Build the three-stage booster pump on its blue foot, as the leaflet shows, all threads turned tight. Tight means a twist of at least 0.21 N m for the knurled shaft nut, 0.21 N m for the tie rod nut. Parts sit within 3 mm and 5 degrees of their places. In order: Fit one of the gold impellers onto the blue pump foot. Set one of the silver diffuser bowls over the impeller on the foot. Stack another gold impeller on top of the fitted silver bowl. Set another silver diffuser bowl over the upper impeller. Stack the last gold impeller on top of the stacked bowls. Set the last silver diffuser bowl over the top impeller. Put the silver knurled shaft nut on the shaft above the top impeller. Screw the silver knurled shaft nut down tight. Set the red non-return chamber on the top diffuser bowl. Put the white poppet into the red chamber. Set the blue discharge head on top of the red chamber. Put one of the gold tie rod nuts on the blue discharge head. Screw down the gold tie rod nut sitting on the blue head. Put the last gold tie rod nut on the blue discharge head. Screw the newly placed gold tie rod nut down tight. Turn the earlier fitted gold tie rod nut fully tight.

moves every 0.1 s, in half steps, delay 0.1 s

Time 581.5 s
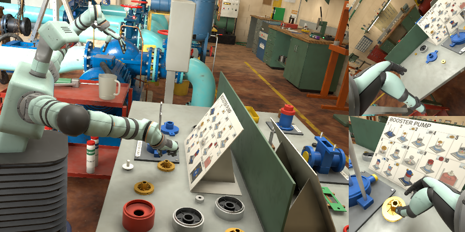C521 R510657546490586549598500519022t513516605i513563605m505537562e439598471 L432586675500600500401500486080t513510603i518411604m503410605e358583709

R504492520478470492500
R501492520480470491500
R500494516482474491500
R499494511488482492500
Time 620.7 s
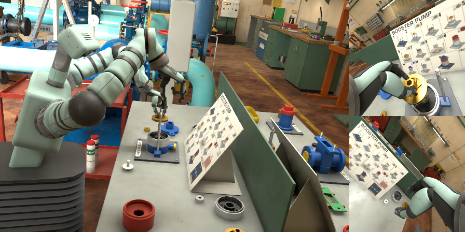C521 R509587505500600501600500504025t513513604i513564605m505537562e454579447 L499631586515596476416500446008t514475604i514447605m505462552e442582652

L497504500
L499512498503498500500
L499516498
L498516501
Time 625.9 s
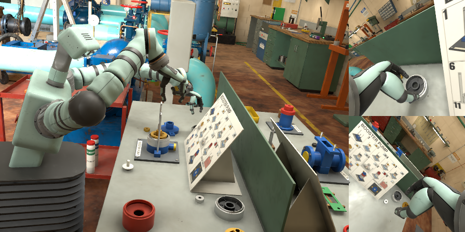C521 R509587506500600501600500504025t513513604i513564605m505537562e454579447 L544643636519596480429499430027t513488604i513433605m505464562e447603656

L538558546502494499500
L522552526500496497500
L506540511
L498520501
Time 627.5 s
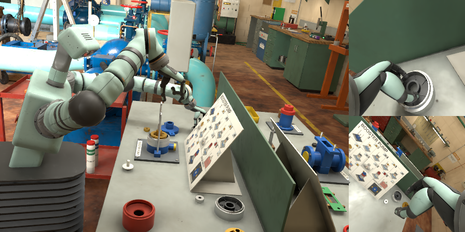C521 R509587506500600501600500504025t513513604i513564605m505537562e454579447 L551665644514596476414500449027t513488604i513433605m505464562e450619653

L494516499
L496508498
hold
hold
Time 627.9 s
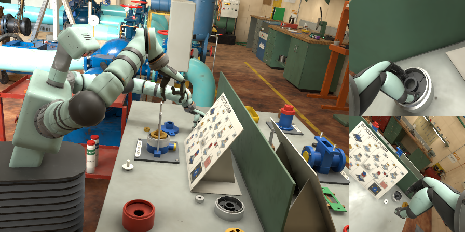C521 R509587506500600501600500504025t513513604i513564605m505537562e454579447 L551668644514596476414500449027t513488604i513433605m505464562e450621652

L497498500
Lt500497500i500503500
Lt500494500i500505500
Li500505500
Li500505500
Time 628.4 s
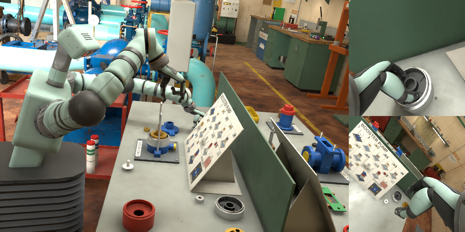C521 R509587506500600501600500504025t513513604i513564605m505537562e454579447 L551668644514596476414500449025t513487604i513435605m505464562e450621652

Lt500496500i500505500
Lt500496500i500501500
Lt499496500
Lt500496499i501506499
Lt500487497i501516496m500500498
Lt501479494i503524493m500500497
Lt501476493i503525492
Li504525492m500500497
Lm500500497
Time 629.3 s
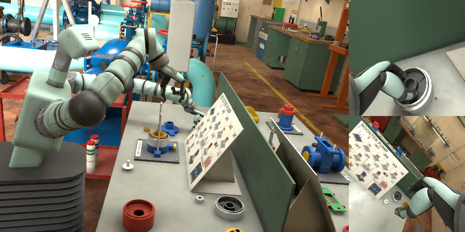C521 R509587506500600501600500504025t513513604i513564605m505537562e454579447 L551669644514596476414500449017t513482604i513440605m505464560e450621652

hold
Lm500500497
L496494501
L496472501e505484496
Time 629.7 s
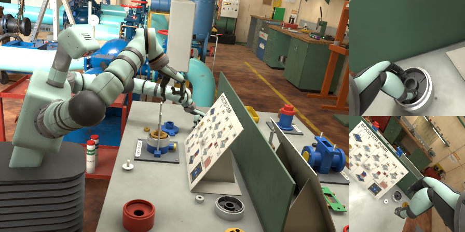C521 R509587506500600501600500504025t513513604i513564605m505537562e454579447 L551669644514596476414500449017t513482604i515440605m505464557e450621652

L497444500t502479494i501521493m500500498
L494414499t504477493i501523492
L493392498t505476493i501524492m500499498
L489384493500502500500
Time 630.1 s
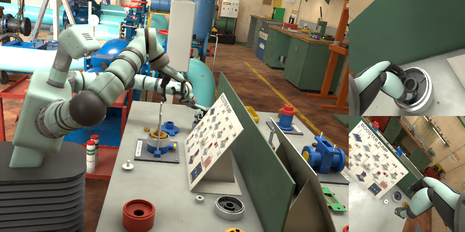C521 R509587506500600501600500504025t513513604i513564605m505537562e454579447 L551658644514596476414500449017t512482604i514440605m505464554e450615653

L484386487
L474392475500504500500
L461400462500506500500e486448509
L448414447500506500500e479450515
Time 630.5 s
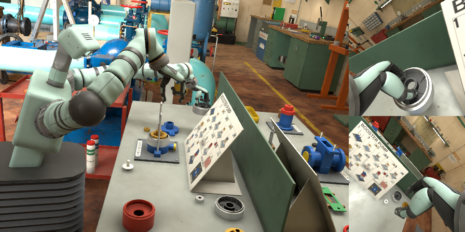C521 R509587506500600501600500504025t513513604i513564605m505537562e454579447 L548634641514596476413500450018t514482605i512441605m505463553e449604654

L438430434500506500500e476458517
L432446426500508500500
L428460425498510501500
L428466422498510501500
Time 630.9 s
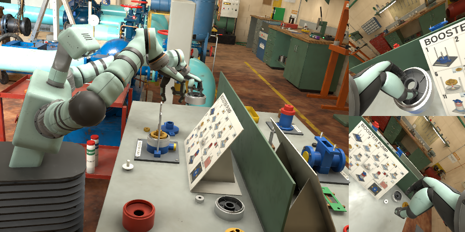C521 R509587506500600501600500504025t513513604i513564605m505537562e454579447 L536619627514596476411501455018t514482605i512441605m505463553e442594659

L427466420500510503500
L426466419500510503500t501476492
L426468419498510501500
L426476419498510501500
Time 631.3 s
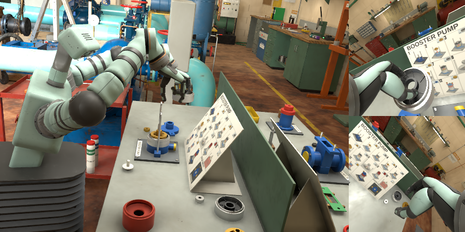C521 R509587506500600501600500504025t513513604i513564605m505537562e454579447 L520612610511596475408501461018t514482605i512441605m505463553e438587660

L427488420498510501500
L432516426498510501500
L440550436500508503500
L459580456500506503500
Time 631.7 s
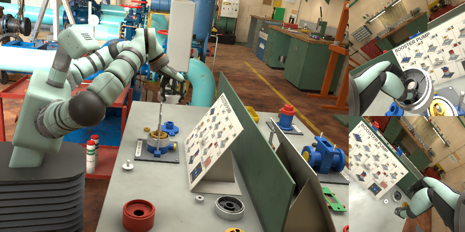C521 R509587505500600501600500504025t513513604i513564605m505537562e454579447 L505611592510596474405501468017t514482604i512440605m505463553e437581658

L478596479498504501500
L489602493
L494596499
L496572501
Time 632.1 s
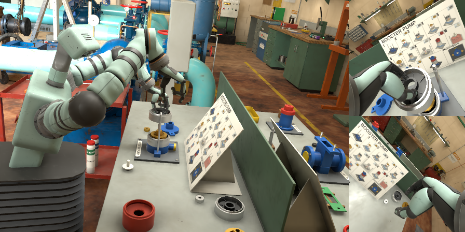C521 R509587506500600501600500504025t513513604i513564605m505537562e454579447 L499632586508596474404500471017t514482604i512440605m505463553e441589658

L496548501
L496522501
hold
hold
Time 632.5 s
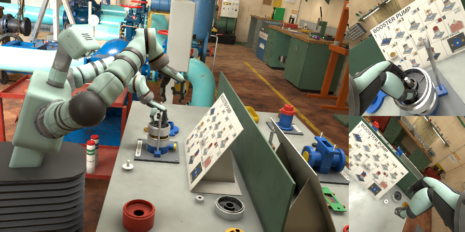C521 R509587506500600501600500504025t513513604i513564605m505537562e454579447 L499644586508596474404500471017t513482604i512440605m505463553e443596659

hold
L497498500
L500502497499500498500t500476493
L502504499
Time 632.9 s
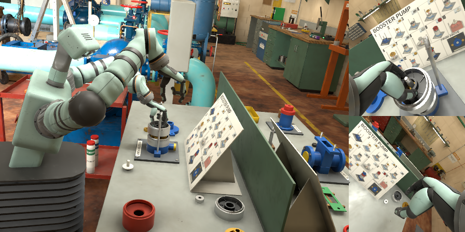C521 R509587506500600501600500504025t513513604i513564605m505537562e454579447 L499645586508596474404500471017t513482604i512440605m505463553e443596659

L498504501500500497500
L497504503
L496504501
L496502501
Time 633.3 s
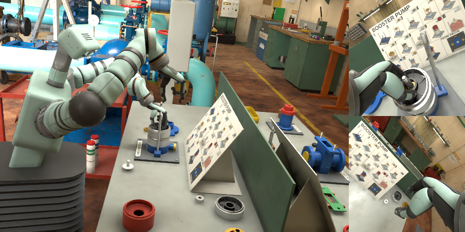C521 R509587506500600501600500504025t513513604i513564605m505537562e454579447 L499647585509596474404501471018t511482604i512440605m505463553e444598659

L498504501
L498504501t504476493
L496504501
L496502501
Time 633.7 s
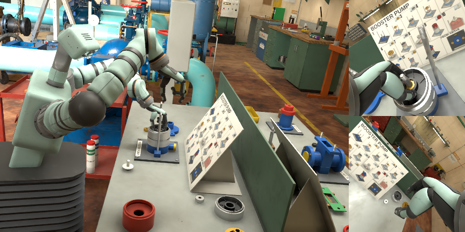C521 R509587506500600501600500504025t513513604i513564605m505537562e454579447 L500649585509596474404501471018t511482604i512440605m505463553e444599659

hold
hold
L497498503t502481495i503518495
Lt500494499i501506499
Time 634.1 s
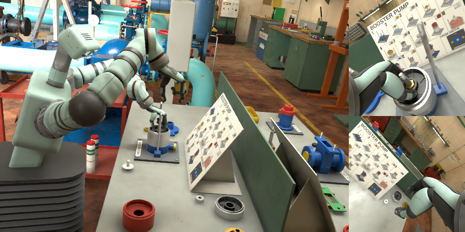C521 R509587505500600501600500504025t513513604i513564605m505537562e454579447 L499650585509596474404501471018t512482604i512440605m505463553e444600659

Lt500501500i500499500
Lt500502500i500499500
Lt500502500i500499500
Lt500503500i500499500
Lt499505500i500496500m500500501
Lt500505500m500501505
Li501498500m500501506
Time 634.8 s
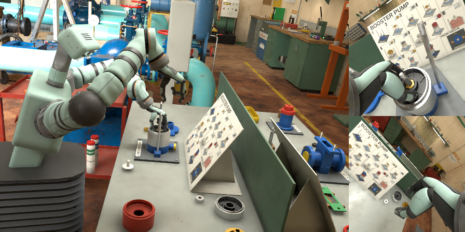C521 R509587506500600501600500504025t513513604i513564605m505537562e454579447 L499650585509596474404501471023t512485604i512436606m505463554e444600659

Lm500501506
Lm500500505
hold
Lt500501501
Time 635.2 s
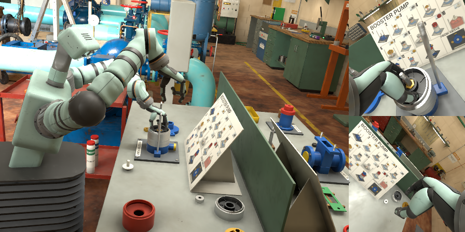C521 R509587506500600501600500504025t513513604i513564605m505537562e454579447 L499650585509596474404501471026t512487604i513435606m505464561e444600659

Lt500500501
Lm500500501
R500500500t500502500i500499500
R511512488500504500500t500506499i500494499 L497492500
R527528476500510500500t500502500i500499500 L497484500
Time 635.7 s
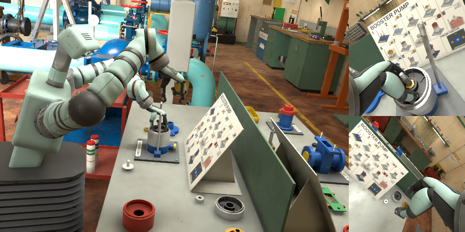C521 R509588505500600501600500503024t513514604i513564605m505537562e454579447 L499649585509596474404501471025t513487605i513435606m505464562e444600659

R542544460500514500500t500508499i501493499m500500499 L498474501t500499500
R553556451499516498500t500499501i500502501m500500501 L498466501
R558562447499518498500t500498500m500500501 L497446500
R559562446500518500500m500500501 L496426501
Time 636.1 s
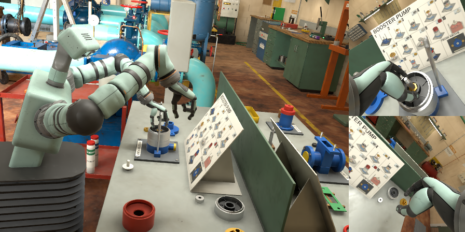C521 R520599496500600500600500492018t513518604i513561605m505537562e453584444 L499643585509596474404501471025t513487605i513435606m505464563e443597659

R559562446500518500500t500498500 L495408504
R559564446499520498500 L494398508
R559564446499520498500 L485396520501502502500
R559564446500518497500 L478400533504504502500
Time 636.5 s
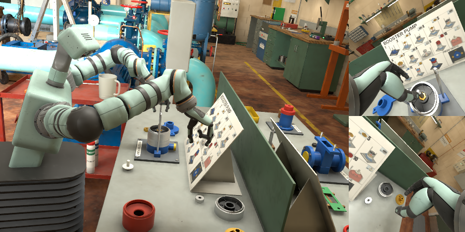C521 R534614483499600500597501478022t513515604i513563606m505537563e454588443 L498623587509596474404501471025t513487605i513435606m505464563e439586659

R559564446500518497500 L470410548507504502500
R561562445497520497500 L460424561508504504500
R561562448499520498500e535502523 L453440572510506502500
R561564448499518498500 L447454580511506504500
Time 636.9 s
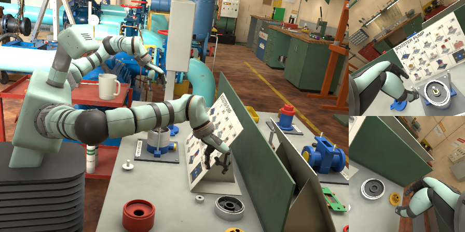C521 R548629470499600500593501464022t513516604i513563606m505537563e458590444 L491605598507597478403501475025t513487605i513435606m505464563e429578664

R562562446499518496500 L445462584511506504500
R561564448500520497500 L444466587511506504500
R553566454499518498500 L444468587511506504500
R544568462499514498500 L444470587512506505500
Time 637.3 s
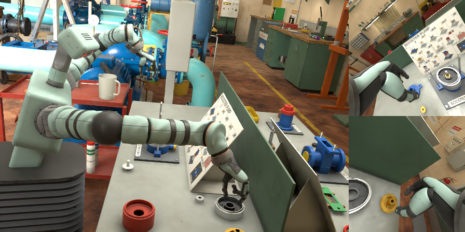C521 R562644458499600501587501451022t513516604i513563606m505537563e467592450 L480597617504599486402501480025t513487605i513435606m505464563e413577674

R525558477 L444470587514508504500
R509542492 L443470585513508503500
R500518500 L443470583513506503500
R497502503499502498500 L450472577511504504500
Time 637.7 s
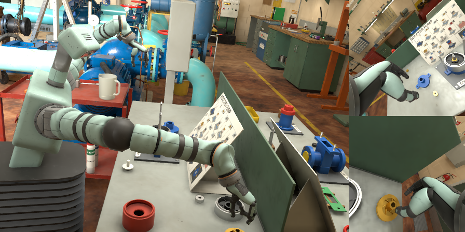C521 R567656454499600500585501447022t513516604i513563606m505537563e473598455 L468591636502600494401501485025t513487605i513435606m505464563e397580681

L461478560508504504500
L475486542
L487492521504502502500
L495496507503500500500
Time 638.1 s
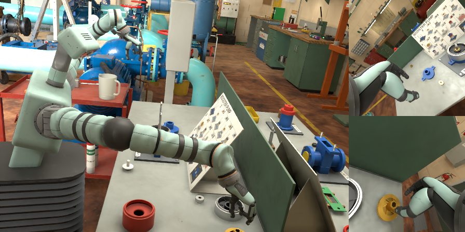C521 R567657454500600500584500446022t513516604i513563606m505537563e474598455 L460587648500600499401500488025t513487605i513435606m505464563e387582683

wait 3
L497498500
hold
R497496503
hold
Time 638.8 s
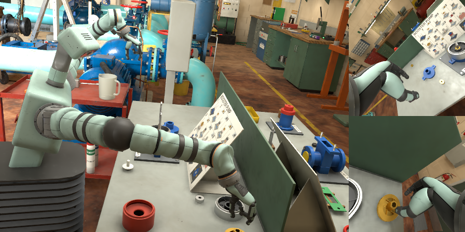C521 R567657454500600500584500446022t513516604i513563606m505537563e474598455 L460587648500600500401500488025t513487605i513435606m505464563e387582683

hold
hold
R494518499502502499500
R493540498502504499500
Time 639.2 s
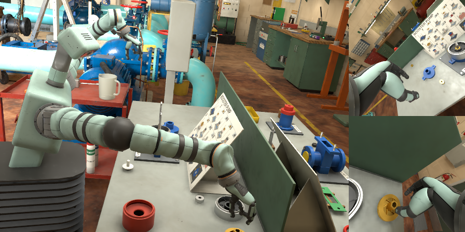C521 R567657454500600500584500446022t513516604i513563606m505537563e474598455 L460587648500600500401500488025t513487605i513435606m505464563e387582683

R496544498
R497538500
R497528500e510510510
R497516500e509502511
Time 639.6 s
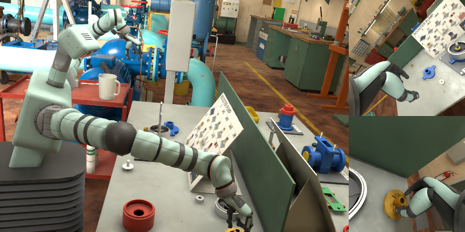C521 R566667454500600500584500445022t513516604i513563606m505537563e475601455 L461587648500600500401500488025t513487605i513435606m505464563e387582683

R496506501e506502508
hold
R497496500
hold
Rt500503500i500496500
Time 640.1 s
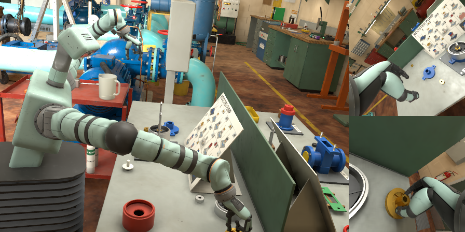C521 R566669454500600500584500445022t513516604i513563606m505537563e475601456 L460587648500600500401500488025t513487605i513435606m505464563e387583683

Rt500505500i500494500
Rt500505500
Rt500505500i500494500
Rt500504500i500494500
Rt500504500i500494500
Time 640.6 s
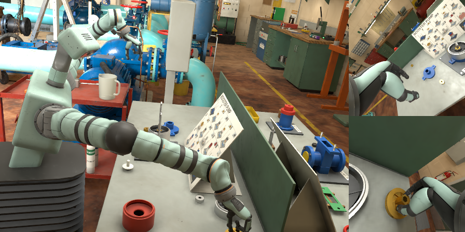C521 R566669454500600500584500445014t513520604i513557606m505537563e475601456 L460587648500600500401500488025t513487605i513435606m505464563e387583683

Rt500504500
Rt500504500i500499499
Rt500505499i501492498m500500499
Rt501510497i502486496m500500497
Rt501515495i503481494
Rt501516495i503483494m500500497
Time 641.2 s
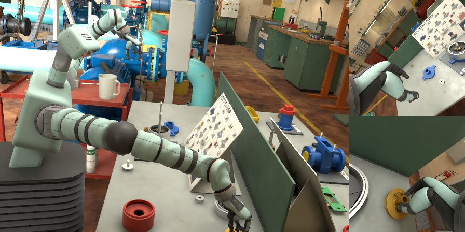C521 R566669454500600500584500445008t513523605i513552606m505537561e475601456 L460587648500600500401500488025t513487605i513435606m505464563e387583683

Rt501517495i503483494m500500497
hold
Rm500500497
R498492501
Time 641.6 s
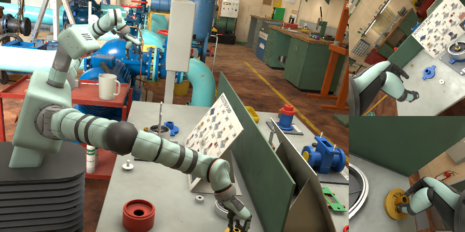C521 R566669454500600500584500445008t513523605i514551606m505537558e475601456 L460587648500600500401500488025t513487605i513435606m505464563e387583683

R498472501
R497446500t502518494m500500498
R496418501
R494398502
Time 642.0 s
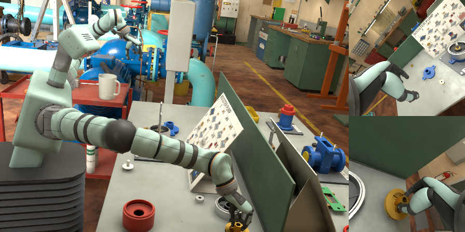C521 R566661454500600500584500445008t512524604i514551606m505537556e474600455 L461587648500600500401500488025t513487605i513435606m505464563e387583683

R494390508t503517495m500500498
R490390513500498500500
R484394528500494500500
R477402542499490498500
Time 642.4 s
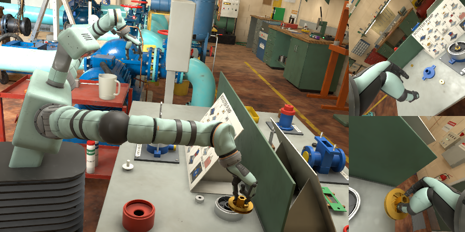C521 R565638456500600501584500446008t513524604i514552606m505537554e471593454 L460587648500600500401500488025t513487605i513435606m505464563e387583683

R467418561500486500500e484470500
R458434575500482500500e486472499
R453448585498478501500e489480499
R451462592498476501500e493486501
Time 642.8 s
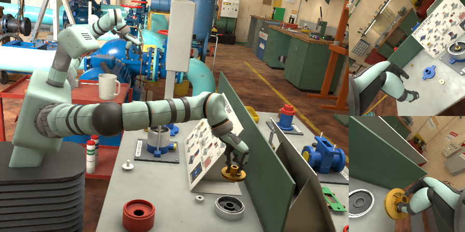C521 R558622470501600500590499457008t514524605i514552606m505537553e467587453 L460587648500600500401500488025t513487605i513435606m505464563e387582683

R451472595501476502500e495486504
R451474595501476502500
R451476595501476502500
R449474596501476502500
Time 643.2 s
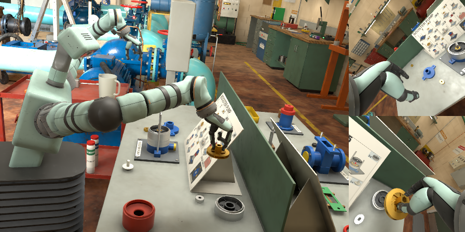C521 R548616491501600499597499474008t514524605i514552606m505537553e464584452 L461587648500600500401500488025t513487605i513435606m505464563e387582683

R449474596501478502500
R449476596501476502500
R449476596501476502500
R449474596500476500500
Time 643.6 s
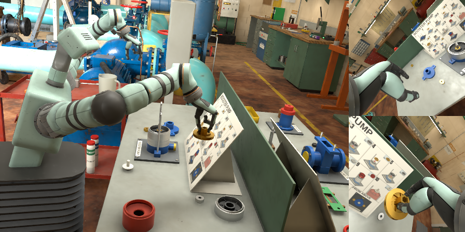C521 R537611512501600500600499491008t514524605i514552606m505537553e466581456 L460587648500600500401500488025t513487605i513435606m505464563e387582683

R449474596500476500500e515472540
R448476594501476502500e514470543
R450474593501476502500
R450474593501476502500
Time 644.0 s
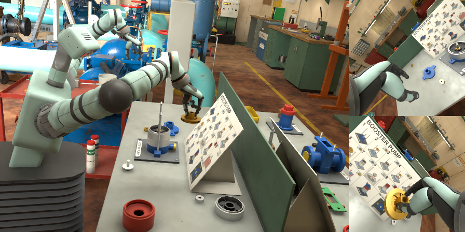C521 R526606533501600499600499510008t514524605i514552606m505537553e469575463 L460587648500600500401500488025t513487605i513435606m505464563e387582683

R450474593501476502500
R451474592502476499500
R451474592502476499500
R451474592501478502500
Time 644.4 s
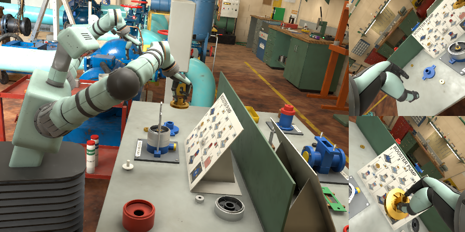C521 R516601554501600499596499528008t514524605i514552606m505537553e472569475 L460587648500600500401500488025t513487605i513435606m505464563e387582683

R451480592501478502500
R450492590500476500500
R453518585502478499500
R460544574503480500500e516508554
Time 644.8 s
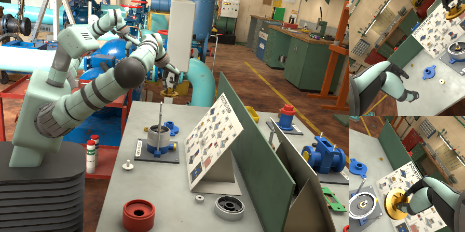C521 R507598573500600499591500542008t514524605i514552606m505537553e474565489 L460587648500600500401500488025t513487605i513435606m505464563e387582683

R472570551501486502500
R483590530502492499500
R490598510502496499500
R496592498
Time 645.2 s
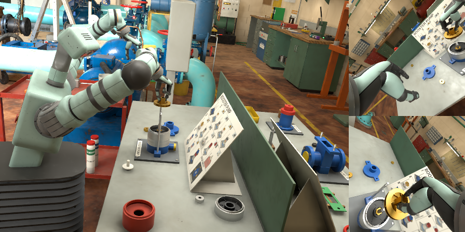C521 R500616586501600499585499552008t514524605i514552606m505537553e478568498 L460587648500600500401500488025t513487605i513435606m505464563e387582683

R499570496
R499546496
R497522497
hold
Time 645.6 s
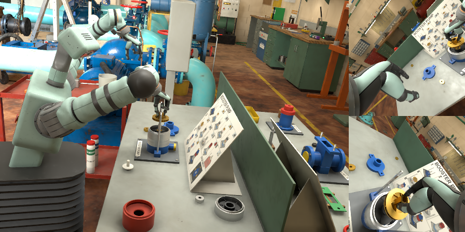C521 R500631586501600499585500552008t514524605i514552606m505537553e483575499 L460587648500600500401500488025t513487605i513435606m505464563e387582683

hold
hold
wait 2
R501496494
hold
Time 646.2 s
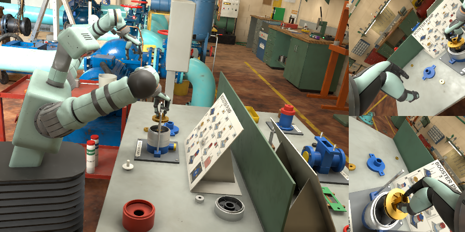C521 R500631586501600500585500552008t514524605i514552606m505537553e483575499 L460587648500600500401500488025t513487605i513435606m505464563e387582683

hold
hold
R495502494503498500500
R494510492506498501500
